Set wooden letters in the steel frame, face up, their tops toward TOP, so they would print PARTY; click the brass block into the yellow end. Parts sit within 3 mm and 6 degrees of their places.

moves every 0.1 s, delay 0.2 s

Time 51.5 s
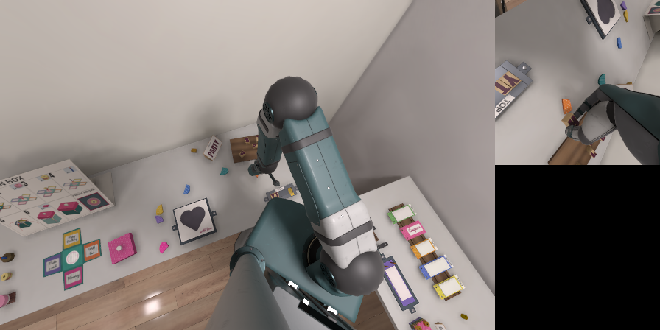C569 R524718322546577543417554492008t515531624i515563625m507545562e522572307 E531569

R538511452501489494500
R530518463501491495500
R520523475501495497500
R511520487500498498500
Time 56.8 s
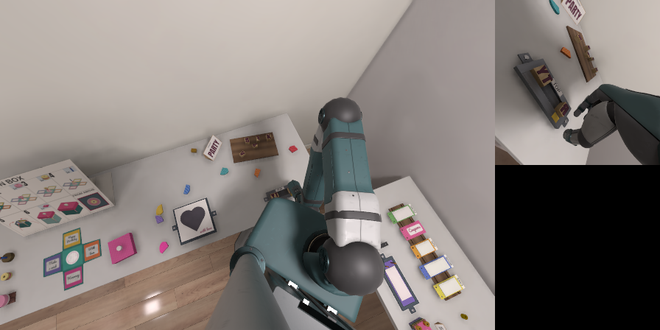C569 R561730303534594511465502594018t515524624i516570625m506544574e562606321 E531569

R500511499500500500500
R497505499500499500500
R494501498500497500500
R486500494500494500500
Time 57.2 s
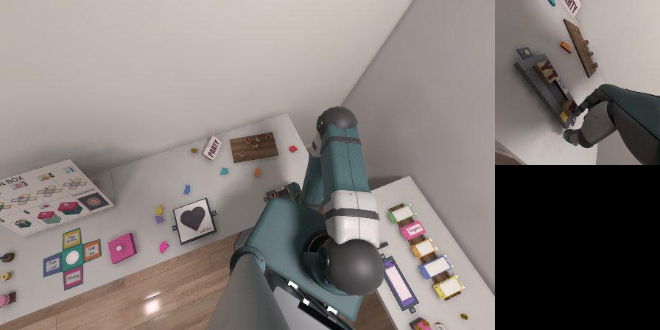C569 R561735302533594512467500594018t515524624i516570625m506544574e562612321 E531569

R478500491500490500500
R473500489500488500500
R474500490500488500500
R481500493500491500500
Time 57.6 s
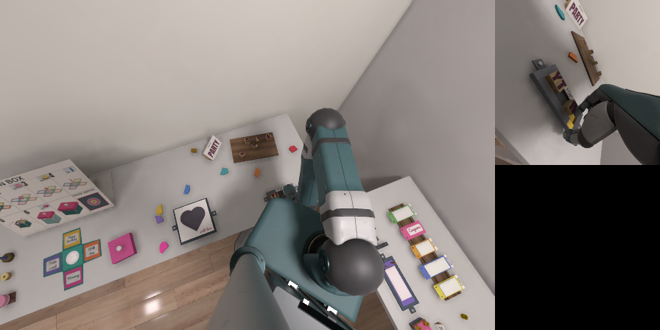C569 R553735299531594516455500589018t515524624i516570625m506544574e552614321 E531569

R490500496500495500500
R498500499500499500500
R503500501500502500500i500501500
Ri500501501
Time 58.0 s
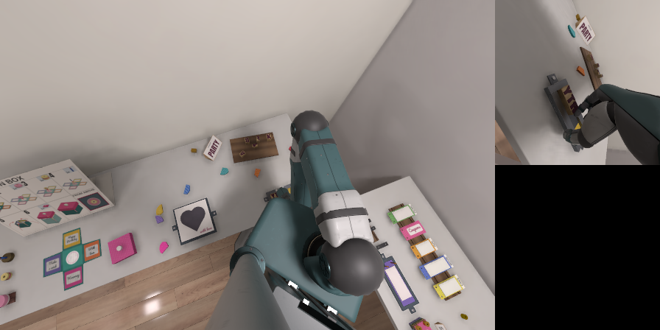C569 R548735297530594518448500585018t515524624i515569625m506544574e545615320 E531569

R501500501
hold
Ri500499500
R500499500
R501495500
R501489500500501500500
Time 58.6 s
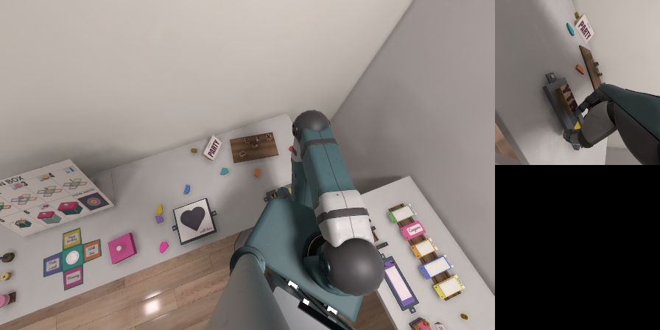C569 R549735298530594518449500586018t515524624i515571626m506544574e546615320 E531569

R501475502
R498464506499500500500
R489464516497497501500
R478472529495494501500
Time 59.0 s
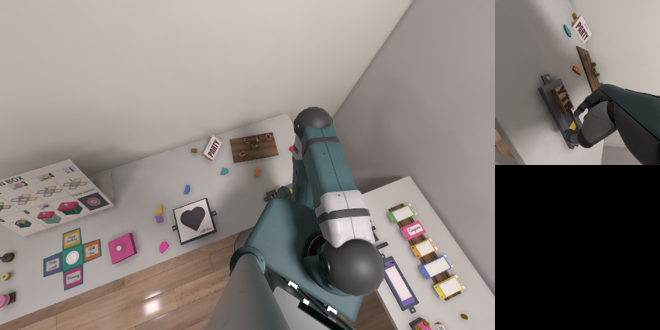C569 R550728298530594517450500587018t515524624i515571626m506544574e546605321 E531569

R466484543492492501500
R458493552490492500500
R454498555489493500500
R453499554489494500500
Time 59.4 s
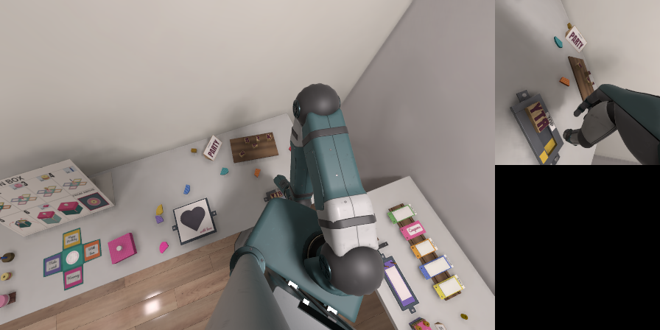C569 R539718312528595512442507581018t515524624i515570626m506544574e536580315 E531569

R453499551489496499500
R454499548489497499500
R455500546490498499500
R456501543490498498500
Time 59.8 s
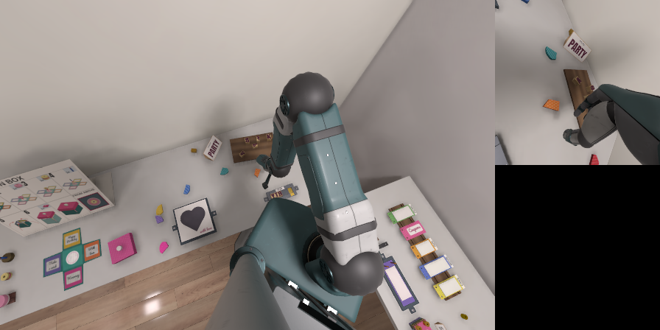C569 R520718334528596499436520575018t515524624i515570626m506544574e527573309 E531569

R458504539490499498500
R461508535491499498500
R470515524493500498500
R481520514496500499500
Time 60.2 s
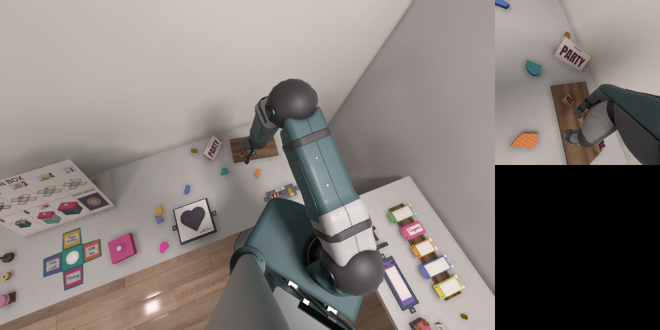C569 R502719351532594485436532569018t515524624i515570626m506544574e521581310 E531569

R491518505
R497512501500500500500
R500505499500500500500
hold
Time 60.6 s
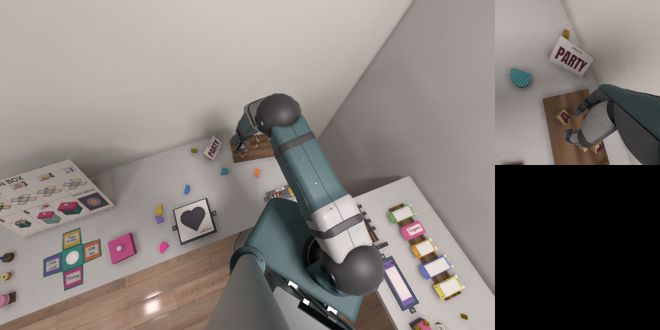C569 R495726356533592480436537567018t515524624i515570626m506544574e518590311 E531569

R500500500
R500500500
hold
R499503500
R497507500
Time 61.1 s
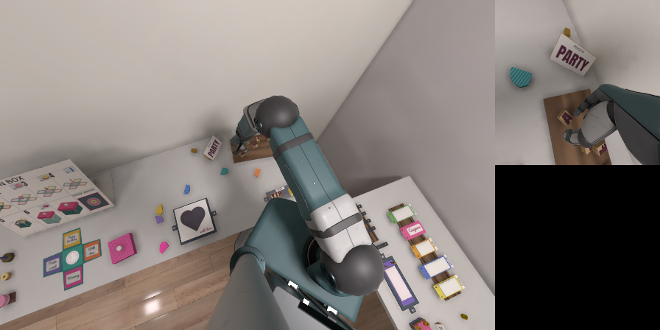C569 R495727356533592480436538567018t515524624i515570626m506544574e518590311 E531569

R496513500
R496518500t500504500i500494500
R498516500
R499510500t500504500i500493500
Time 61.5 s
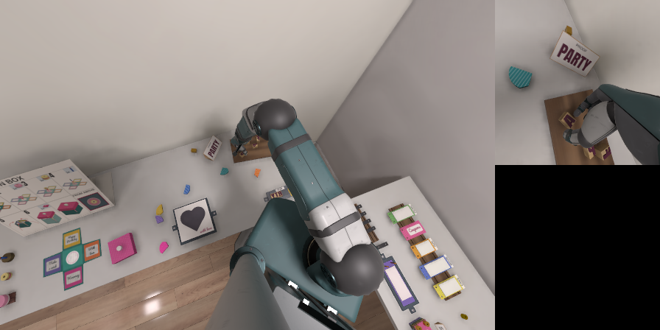C569 R494732356533592480436538567017t515525624i515570626m506544574e517595311 E531569

R500504500t499504500i500493499
Rt499504500i500493500
Rt500502499i500496499
Rt501506498i501493498m500500498
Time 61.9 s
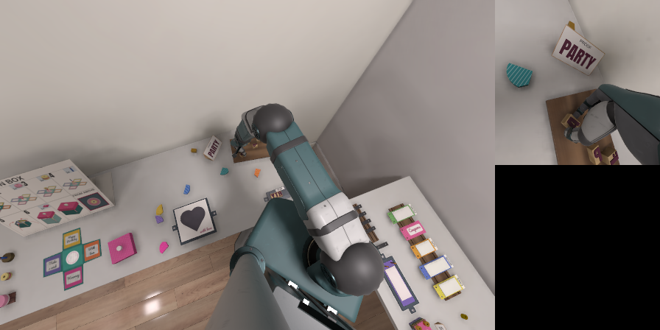C569 R494734356533592480436537567011t515528625i515563626m506544574e516598312 E531569

Rt502511497i502490496m500500497
hold
R500499499t501512497i501490497m500500497
R500495499i501490497m500500497
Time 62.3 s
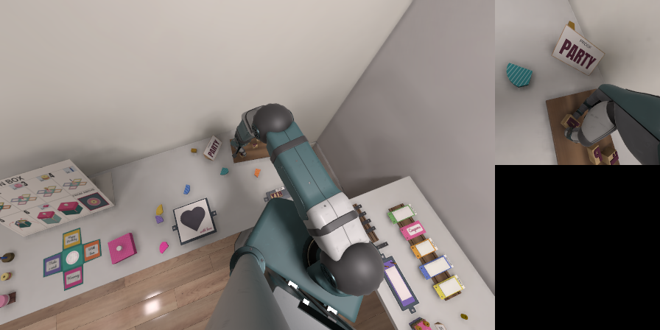C569 R494735356533592480436537567010t515528624i516561625m506544572e516598312 E531569

R500487500m500500497
R502473499500501500500m500500497
R505463496499504500500
R515465488497512502500m500500497
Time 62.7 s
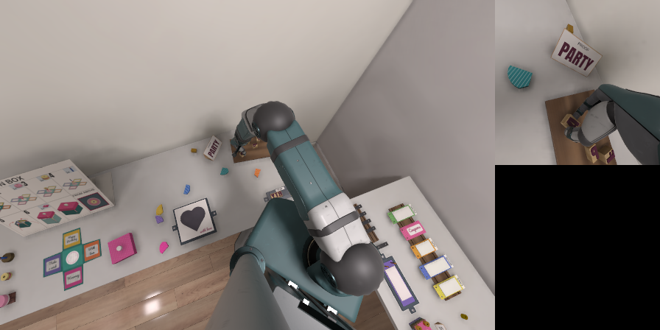C569 R494729356533592480436537567009t515529624i515562625m506544568e517592311 E531569

R526475479495521503500
R537488471493530504500m500500497
R543496465492536504500
R546500462492540504500m500501497
